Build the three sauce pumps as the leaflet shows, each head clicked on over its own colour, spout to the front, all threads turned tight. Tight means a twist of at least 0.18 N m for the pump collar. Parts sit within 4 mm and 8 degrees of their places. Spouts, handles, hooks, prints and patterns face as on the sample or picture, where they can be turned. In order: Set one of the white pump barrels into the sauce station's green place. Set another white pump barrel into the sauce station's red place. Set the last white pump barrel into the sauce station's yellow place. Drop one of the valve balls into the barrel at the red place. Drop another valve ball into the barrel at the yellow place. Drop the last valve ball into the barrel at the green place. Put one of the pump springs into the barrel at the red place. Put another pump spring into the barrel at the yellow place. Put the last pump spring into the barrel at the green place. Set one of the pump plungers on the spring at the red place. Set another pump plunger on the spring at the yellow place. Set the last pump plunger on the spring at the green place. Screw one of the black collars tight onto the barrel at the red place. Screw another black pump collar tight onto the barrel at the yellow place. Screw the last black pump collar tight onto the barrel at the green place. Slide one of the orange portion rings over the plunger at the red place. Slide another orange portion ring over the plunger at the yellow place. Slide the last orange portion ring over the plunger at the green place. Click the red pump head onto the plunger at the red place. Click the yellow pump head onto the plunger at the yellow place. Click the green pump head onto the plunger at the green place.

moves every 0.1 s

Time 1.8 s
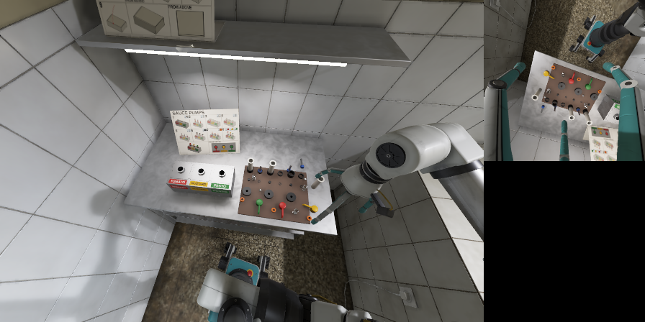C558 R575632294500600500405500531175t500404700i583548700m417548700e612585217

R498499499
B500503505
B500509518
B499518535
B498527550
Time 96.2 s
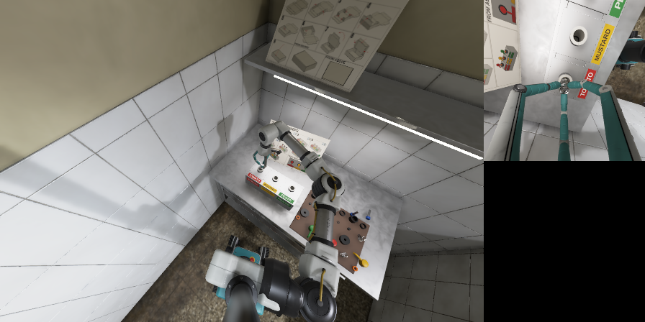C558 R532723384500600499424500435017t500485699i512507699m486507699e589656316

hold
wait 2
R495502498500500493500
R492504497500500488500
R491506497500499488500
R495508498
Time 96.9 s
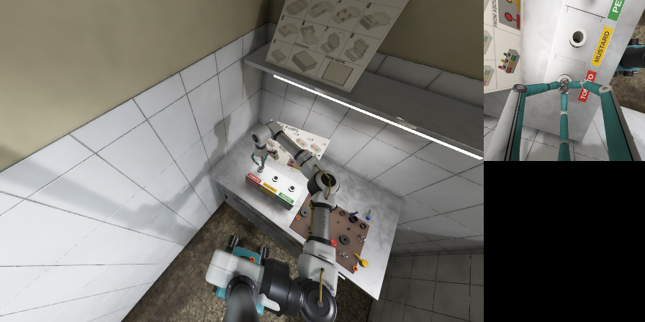C558 R531725384511599499425508435017t500485699i512507699m486507699e584655318

R499509498
R500509499
R499506499i492494497m510495496
hold
hold
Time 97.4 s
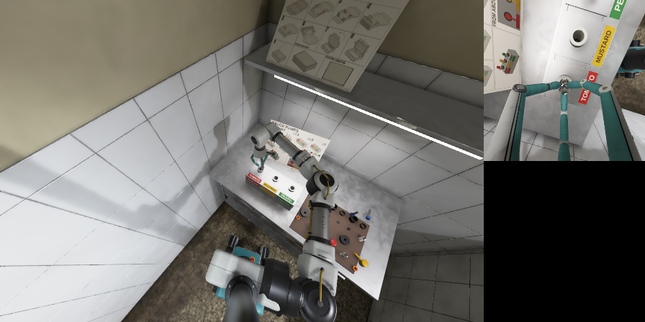C558 R532727384512599500425509435017t500485699i512507699m486507699e583656319

hold
R501497499500500503500
R502492499500500507500
R504488500500500509500
R505487501501500509500
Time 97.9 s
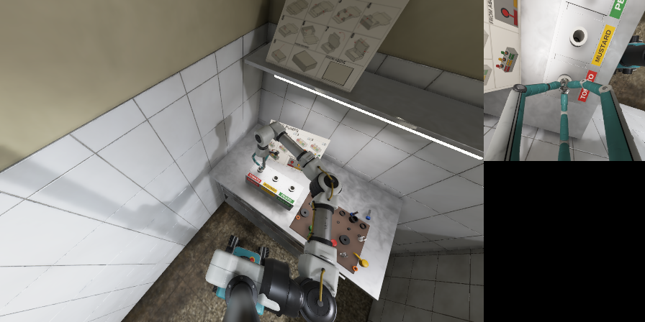C558 R532725384505600500424503435017t500485699i513507699m486508699e586656317

R502490501501500506500
hold
R498498500500500501500
hold
Rt500507498i491496497m509494497
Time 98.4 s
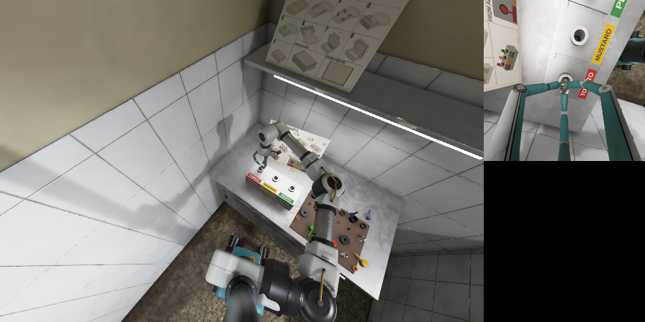C558 R532723385500600500424500435017t500485699i513507699m486508699e589656316

hold
hold
hold
hold
R498501497499500501500
R498503496499500502500
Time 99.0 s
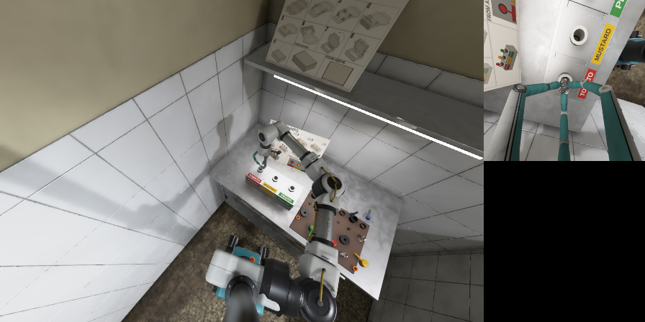C558 R532723384500600500424499435017t500485699i513507699m486507699e589656316

R498506496499500502500
R499508498
R498509499
R498509499
R498506499
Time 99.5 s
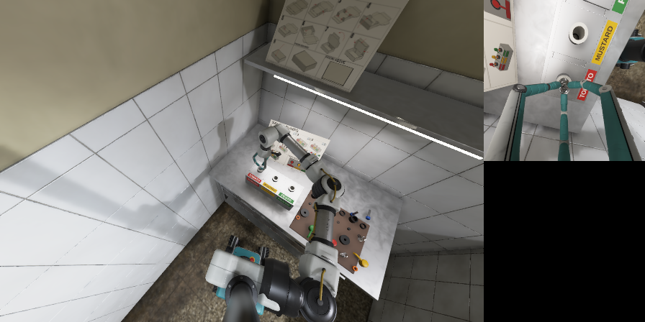C558 R532727384498600499424498435017t500485699i513507699m486507699e590659316

hold
R499500499
hold
hold
R499505499
R499511499
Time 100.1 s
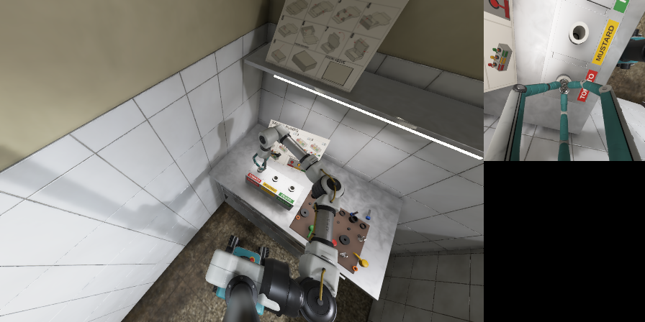C558 R532729384498600499424498435017t500485699i513507699m486507699e590660316

R499516499
R499515499
R499510499
hold
hold
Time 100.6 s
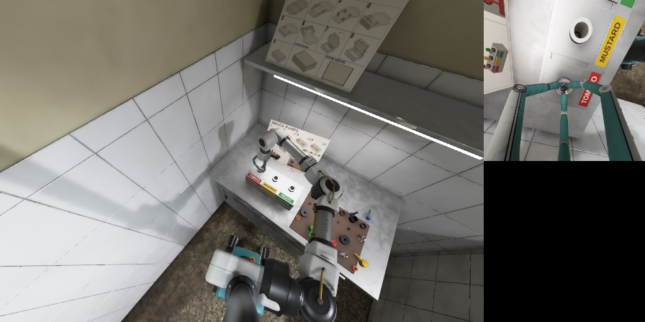C558 R532734383498600499424498435017t500485699i513507699m486507699e590663315

hold
hold
hold
hold
hold
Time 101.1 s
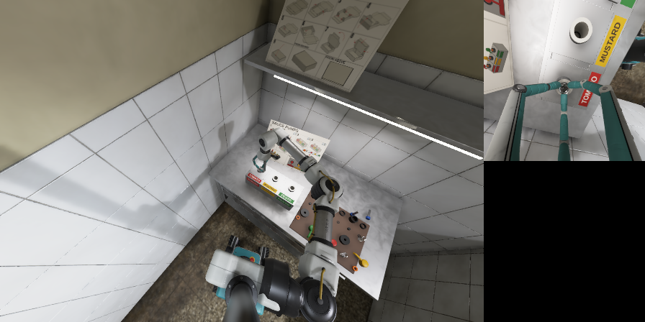C558 R532734384498600499424498435017t500485699i513507699m486507699e590663315

hold
R498499499
hold
Rt500507497i493495497m509496497
Rt500503499i497498499m504498499
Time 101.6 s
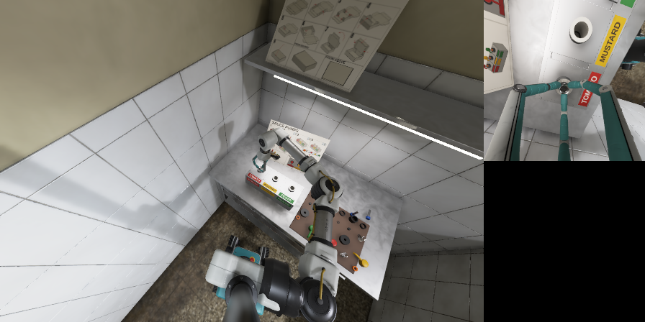C558 R532734383498600499424498435017t500485699i513507699m486508699e590663315

Rt500499500i500501500m500499500
R499498499i500501500m499500500
R499497499t500498500i501501500m498500500
R499493499t500498500i502501500m498501500
R499488499t500497500i503501500m497502500
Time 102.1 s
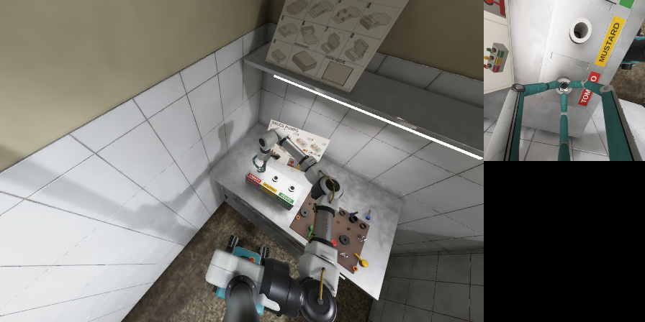C558 R532733383498600499424498435023t500482699i515509699m483508699e590662315

R505482492t500493500i507503500m495504500
R515476482i506503500
R527475469
R537479458
R543486451
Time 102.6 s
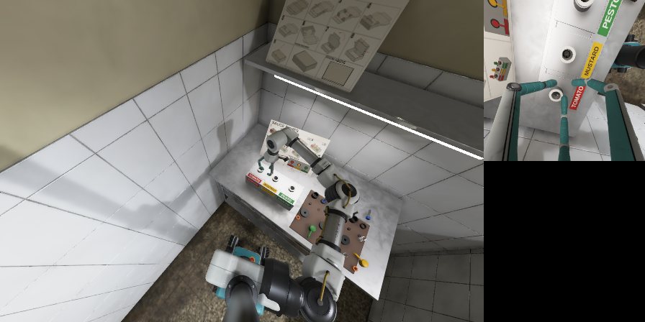C558 R543724372498600500424499435036t500475699i521512699m479512699e602658309

R545492449
R545495448
R545498448
R545500448
R545502448499500499500
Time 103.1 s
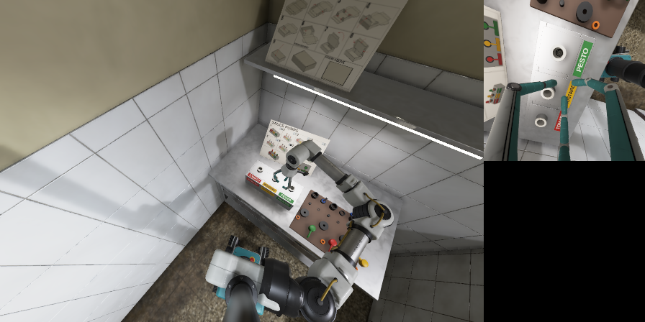C558 R563723350498600500424498435036t500475699i521512699m479512699e625659290

R545503448
R545504449
R544505449
R544506449e530499432
R545507448e524497431
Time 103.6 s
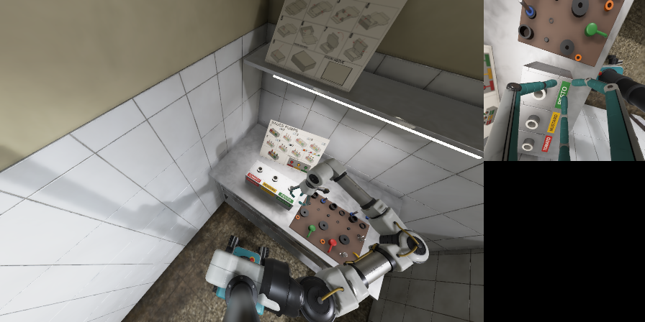C558 R584726328498600500424499435036t500475699i521512699m479512699e640660263

R545507448
R544509449500500499500
R544509449
R544510449
R544510449
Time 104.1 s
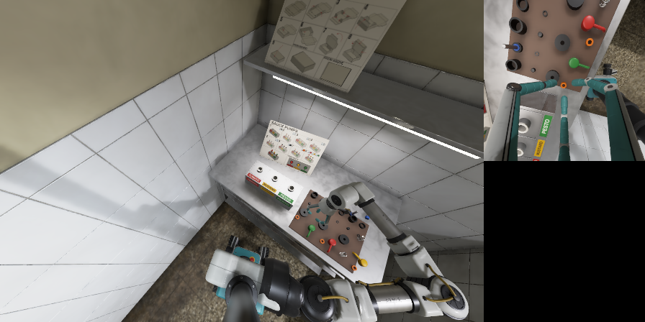C558 R604731306499600500424499435036t500475699i521512699m479512699e647659231

R544511450
R544512450
R544513450
R544515449
R544516450500500499500e479488438
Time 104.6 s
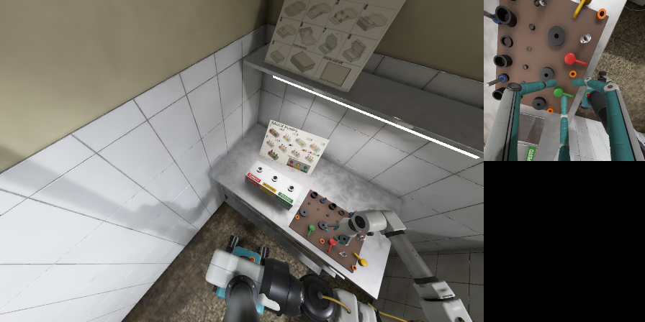C558 R625738284499600500424499435036t500475699i521512699m479512699e643655200

R544518450e477490444
R542520453e478492454
R539523455
R531523464
R521522474
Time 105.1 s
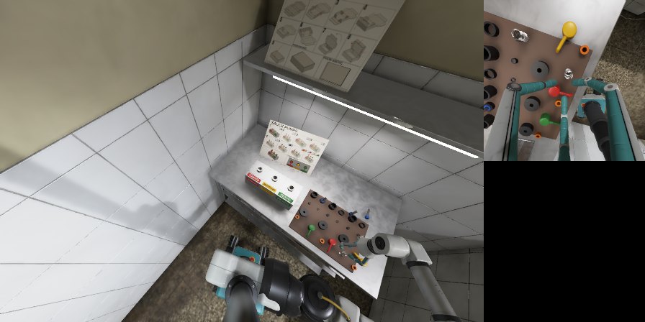C558 R642748265499600500424500435036t500475699i521512699m479512699e634651181

R510515486
R504508494
hold
R499500500500500499500
hold
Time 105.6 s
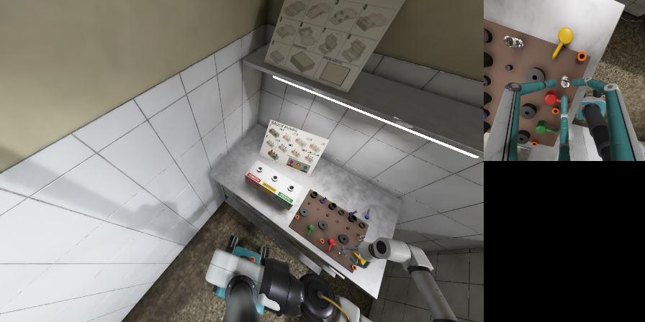C558 R645751263500600500424500435036t500475699i521512699m479512699e633650179

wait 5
R498498501
hold
hold
R499499500
hold
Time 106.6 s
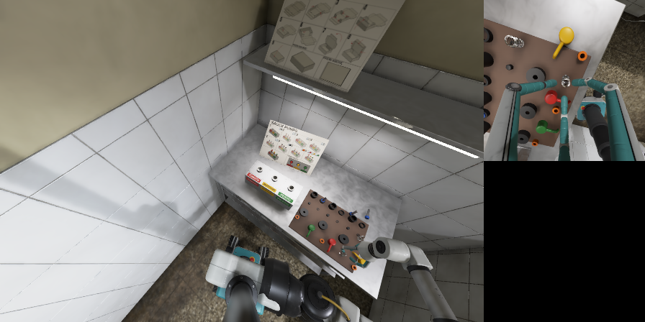C558 R645751263500600500424500435036t500475699i521512699m479512699e633650179

hold
R498505500
R498515500
R498522499
R499524500
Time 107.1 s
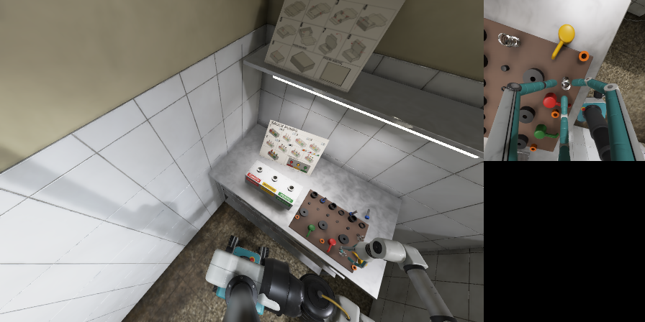C558 R644757263500600500424500435036t500475699i521512699m479512699e634650180

R499518500
R499509500
hold
hold
hold
Rt500504500i496498500m504498500
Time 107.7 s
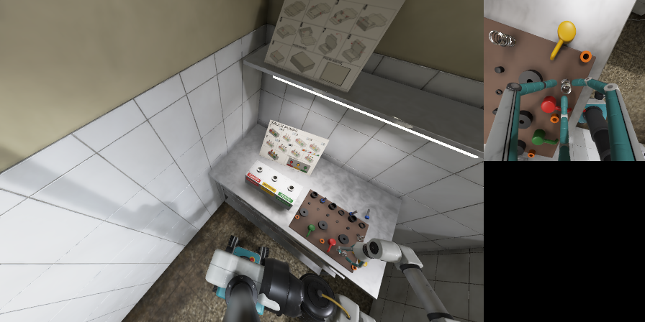C558 R645761263500600500424500435036t500475699i521512699m479512699e635651182

hold
Rt500504500i496498500
Rt500504500i496498500m504498500
Rt500504500i496498500
Rt500504500i496498500m504498500
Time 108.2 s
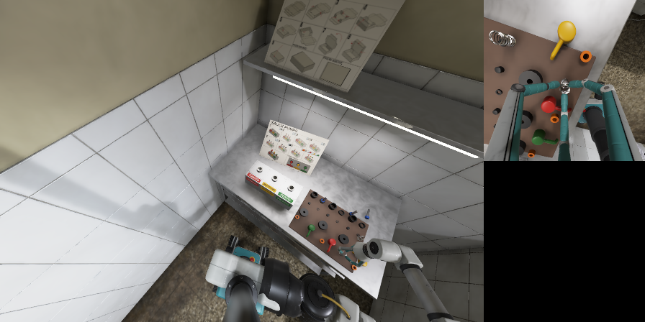C558 R644761263500600500424500435022t500483699i515509699m485509699e635651182

Rt500504500i496498500m504498500
Rt500504500i496498500m504498500
Rt500502500i496498499m503498499
Rt500505498i491495497m508495497
Rt500507497i489493495m510494495
Ri490494496m510494496
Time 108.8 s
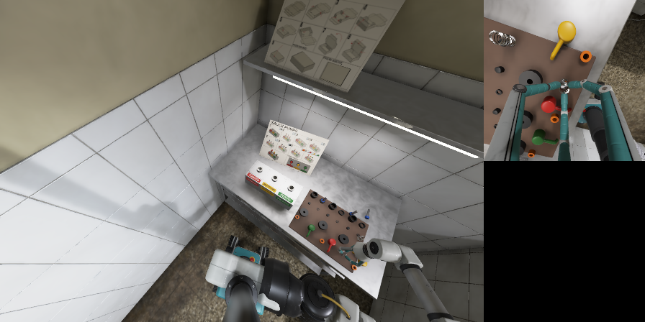C558 R644761263500600500424500435018t500485699i513508699m486508699e635651182

R498495500
R497488501m509495497
R492478507e499502499
R485470517e502505503
R475465529
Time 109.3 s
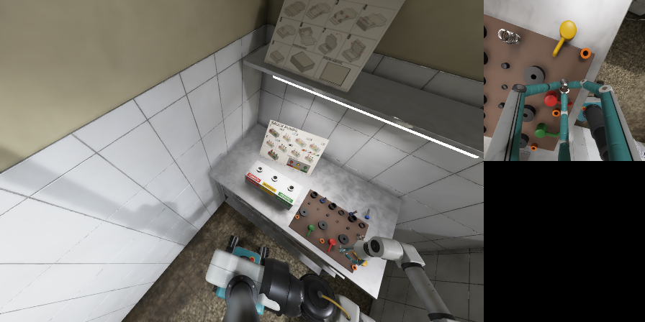C558 R642754266500600500424500435017t500485699i513507699m486508699e634651182

R467465538
R462468545
R460471548
R458473549
R457475549
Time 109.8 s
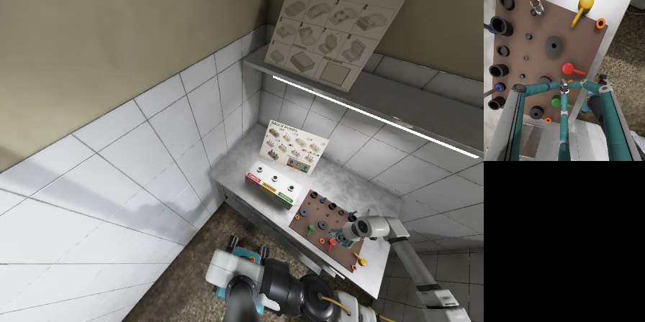C558 R627741284500600500424500435017t500485699i513507699m486508699e642655198

R456477549
R456479550
R457480550
R457481550e504504567
R456483550
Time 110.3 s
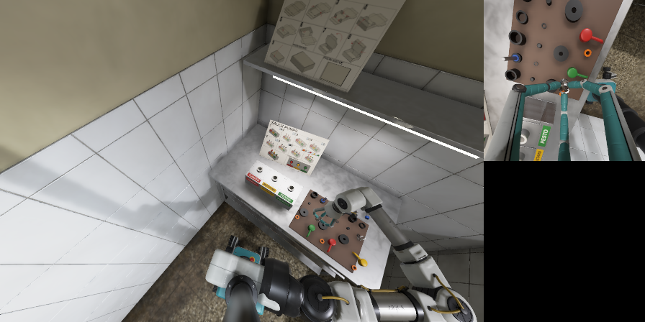C558 R608732306500600500424500435017t500485699i513507699m486508699e647659228

R456483550
R456484550
R456485550
R455486550
R455486551
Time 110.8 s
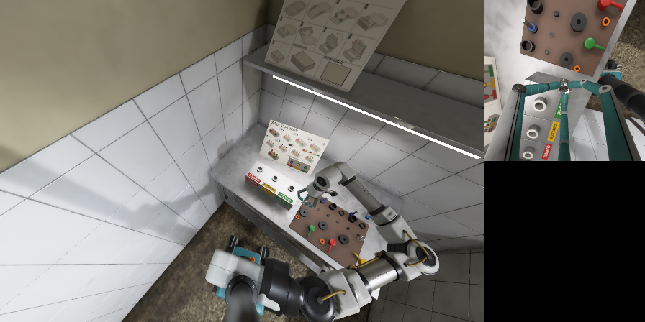C558 R589725329500600500424500435017t500485699i513507699m486508699e642659259

R455487551
R456489551
R456491550e468495554
R456493551e465494551
R456495550
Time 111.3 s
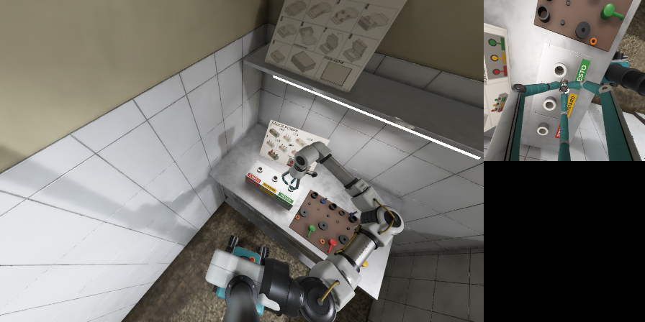C558 R569721352500600499424500435017t500485699i513507699m486508699e627658286

R457499548
R465505539
R475509527
R486509515
hold
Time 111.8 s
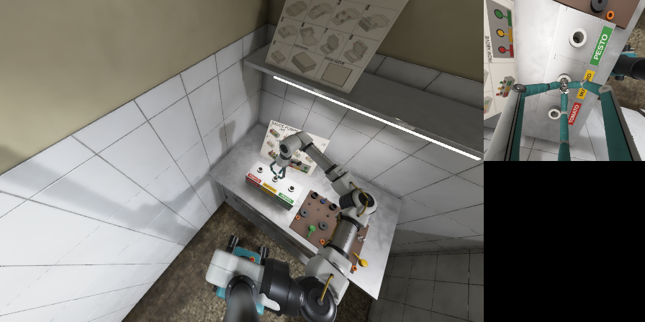C558 R556724367500600499424500435017t500485699i513507699m486508699e614659301

R498501501
hold
hold
hold
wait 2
R498499498
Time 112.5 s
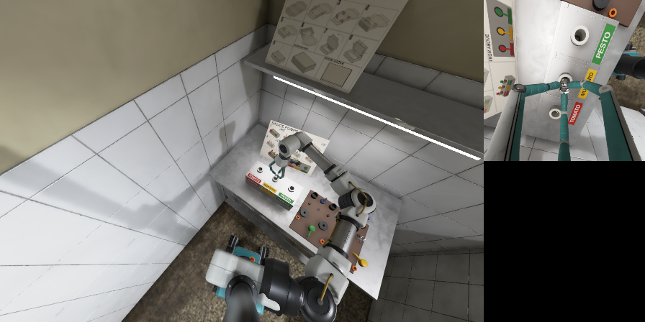C558 R556724368500600500424500435017t500485699i513507699m486508699e614659301

hold
hold
R499499499i491494496m510496497
hold
hold
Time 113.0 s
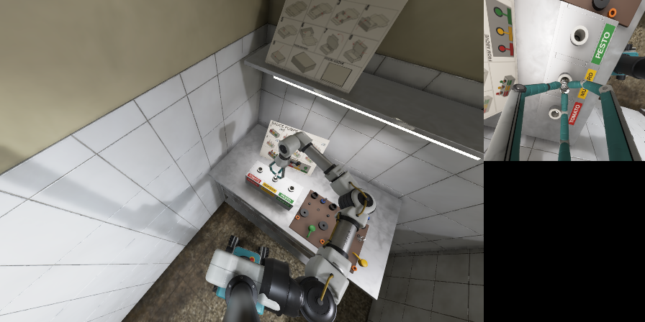C558 R556725368500600500424500435017t500485699i513507699m487508699e614659301

hold
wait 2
R498501500498500501500
R497503500497500502500
R497505500
R497507499
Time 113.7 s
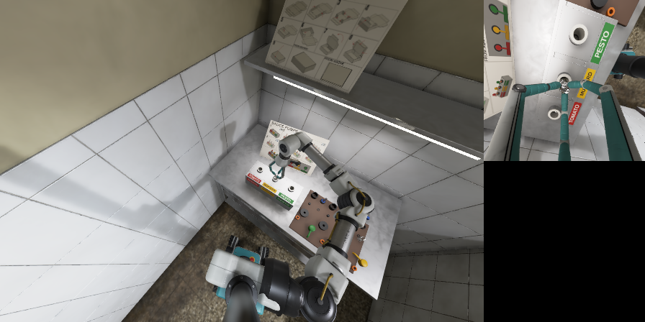C558 R555726368498600497424497435017t500485699i513507699m487508699e613660301

R498509499i490495496m508494497
R498509499
R499506499
hold
hold
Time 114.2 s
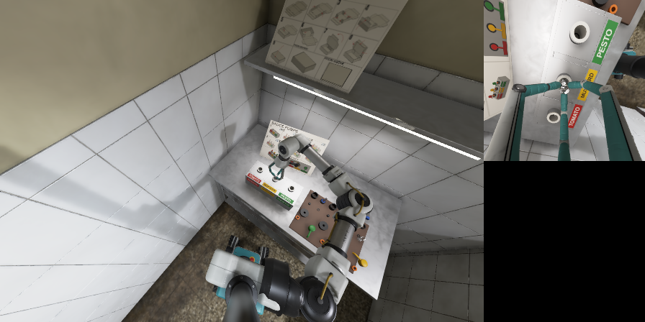C558 R555729368498600497424497435017t500485699i513508699m486507699e613662301

hold
R498506500
R498512500i491494497m510496497
R499517499
R499515499
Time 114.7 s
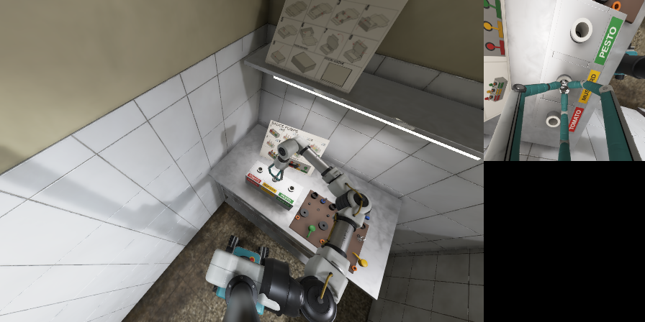C558 R555734368498600497424497435017t500485699i513507699m487508699e613663301

R499510499
hold
hold
hold
Rt500505499i492496498m507496498
Rt500502499i497499499m502499499
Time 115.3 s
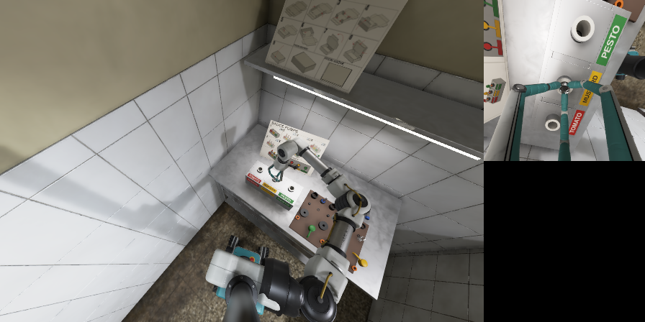C558 R555736368498600497424497435018t500485699i513508699m487508699e613665301

R499498499t500499500i501500500m499500500
R499496499t500498500i501500500m499501500
R499492499t500498500i502501500m499501500
R501486497t500498500i502501500m498501500
R510480491t500495500i505503500m495503500
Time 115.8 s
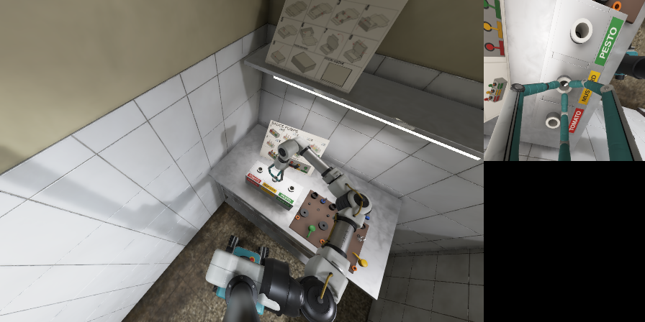C558 R556733367498600498424497435024t500482699i516509699m484510699e613664301

R522476483t500494500i506503500m494503500
R536479473t500495501i505503500
R546483466
R552490462
R554494460500500499500t500499500
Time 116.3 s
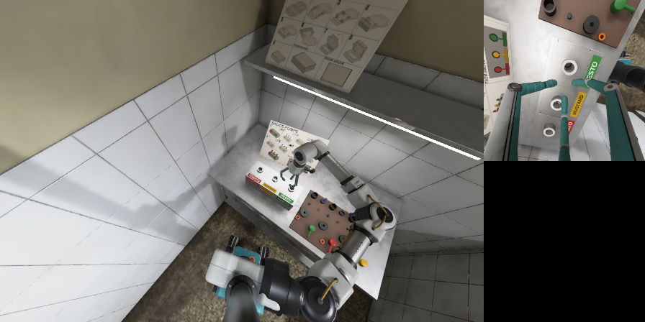C558 R574725355498600498424498435036t500476700i522512700m479513699e627660287

R553498460
R553500460
R553502461
R553504461
R553505461
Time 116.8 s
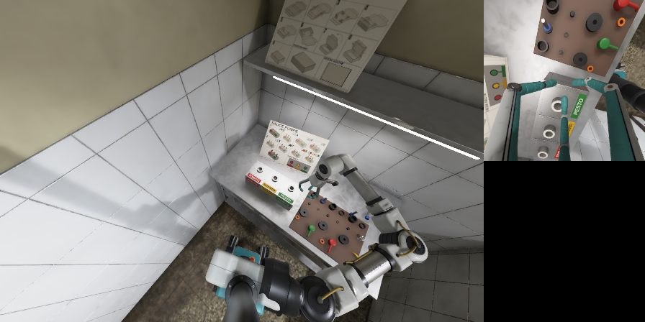C558 R599727338499600498424498435037t500475700i522512700m479513699e640661264

R553506461
R553506461500500499500
R553507461
R553508461
R553509461
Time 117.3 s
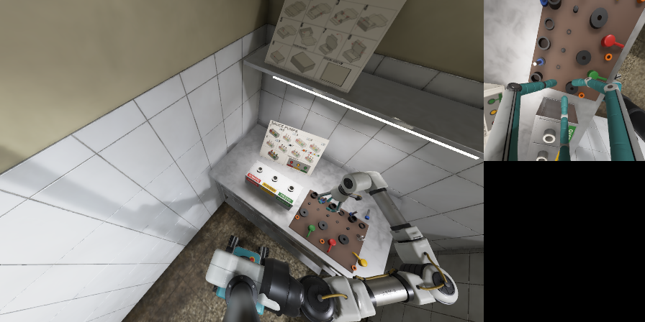C558 R623730321499600499424499435037t500475700i522512700m479513699e646660239

R553510461
R553511461
R553511461501500499500
R552512461
R552513462
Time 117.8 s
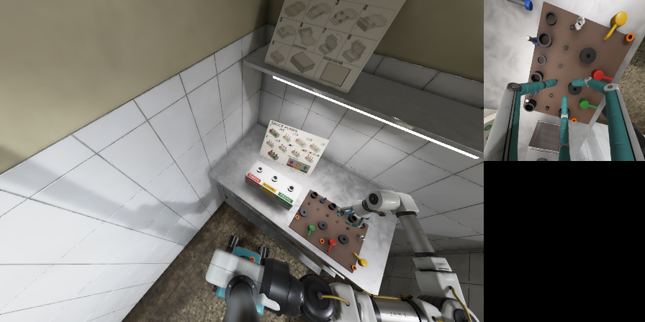C558 R647736305499600499424499435037t500475700i522512700m479513699e646659218

R552515462
R552517463
R551519463
R548521464
R543522467
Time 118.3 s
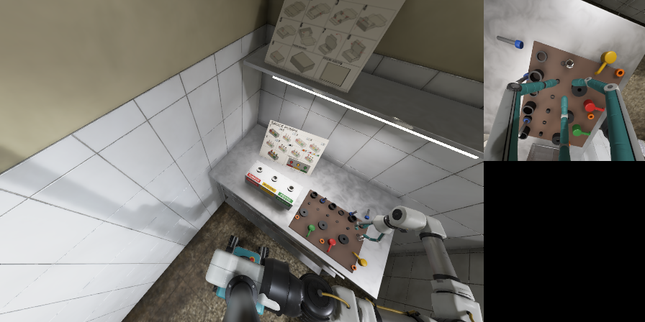C558 R670745289499600499424499435037t500475700i522512700m479513699e644657206

R532522476
R520519485
R508512493
R502505497
hold
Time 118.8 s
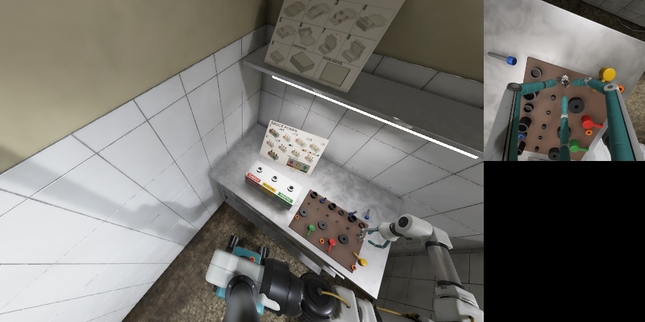C558 R678752284500600499424499435037t500475700i522512700m479513699e643657204

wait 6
R498498500
hold
hold
R498508499
R498519499
R498525499
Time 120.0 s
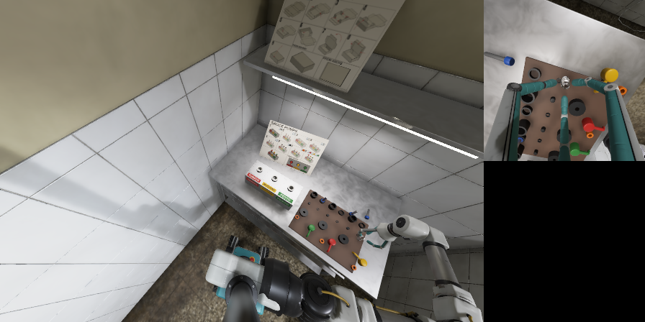C558 R678756284500600499424499435037t500475700i522512700m479513699e644657205

R498522499
R498514499
hold
hold
hold
Rt500503500i497499500m502499500
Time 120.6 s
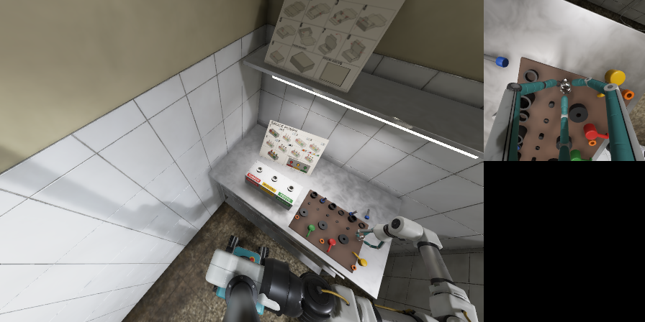C558 R678761284500600499424499435037t500475700i522512700m479513699e644658206

Rt500505500i495498500m504498500
Rt500505500
Rt500505500i496497500m504498500
Rt500505500i496497500m504497500
Rt500505500i496497500
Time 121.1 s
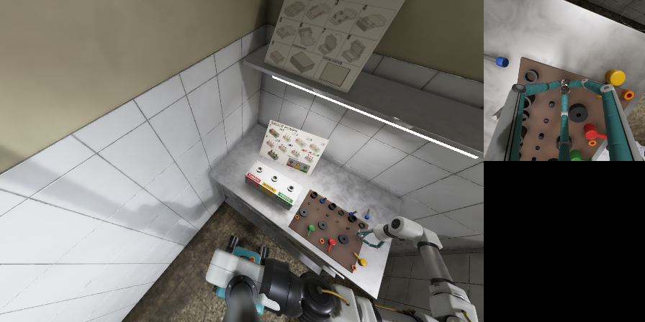C558 R678761284500600499424500435022t500483700i515509700m484509699e644658206

Rt500505500i495497500m504498500
R498499499501500500500t500505500i499500500m499500500
Rt500503499i495498498m504498499
Rt500506497i490494496m510494496
R498497500t500506497i488492495m513493495
